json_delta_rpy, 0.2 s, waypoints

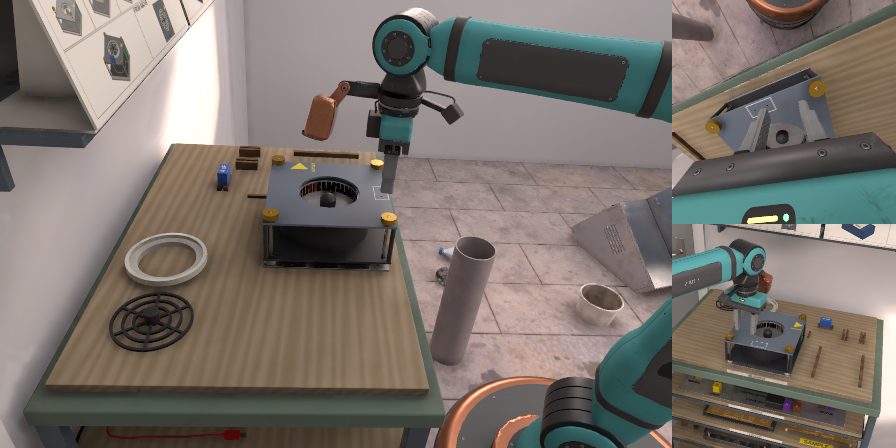R 473 -153 163, 0 1 -100, 4 100 1, 41. Camera 528 585 560, 3 -83 -56, -99 -8 7

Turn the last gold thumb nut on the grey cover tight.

{"arm": {"position": {"x": 8.2, "y": -66.6, "z": 2.9}, "rotation": {"roll": -0.2, "pitch": 0.1, "yaw": 0.0}, "grip": 0.38}}
